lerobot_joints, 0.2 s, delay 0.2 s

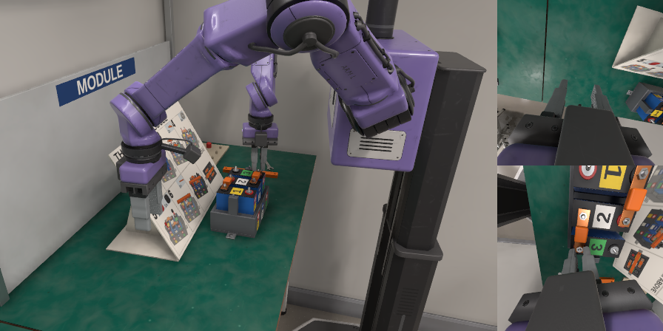R joints 134 8 38 133 -64 -39 4, 309 -78 936, 0 0 -100, 98 19 0, 13. L joints 149 43 11 110 -39 -64 43, 467 337 1013, 0 0 -100, -3 -100 0, 46. Torso joints 820. Base. Camera 195 943 1435, 12 -89 -44, -99 -15 3
{"right_j1.pos": 134.0, "right_j2.pos": 8.4, "right_j3.pos": 38.4, "right_j4.pos": 133.3, "right_j5.pos": -63.8, "right_j6.pos": -38.8, "right_j7.pos": 3.7, "right_grip.pos": 14, "left_j1.pos": 149.0, "left_j2.pos": 43.4, "left_j3.pos": 10.8, "left_j4.pos": 110.3, "left_j5.pos": -39.3, "left_j6.pos": -63.5, "left_j7.pos": 42.6, "left_grip.pos": 49, "t1.pos": 820.3, "forward.pos": 0.0, "left.pos": 0.0, "turn_left.pos": 0.0}

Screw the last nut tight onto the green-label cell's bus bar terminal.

{"right_j1.pos": 127.9, "right_j2.pos": 14.5, "right_j3.pos": 42.1, "right_j4.pos": 131.7, "right_j5.pos": -66.9, "right_j6.pos": -47.6, "right_j7.pos": -30.6, "right_grip.pos": 14, "left_j1.pos": 149.0, "left_j2.pos": 43.5, "left_j3.pos": 10.8, "left_j4.pos": 110.3, "left_j5.pos": -39.4, "left_j6.pos": -63.5, "left_j7.pos": 42.6, "left_grip.pos": 49, "t1.pos": 820.7, "forward.pos": 0.0, "left.pos": 0.0, "turn_left.pos": 0.0}
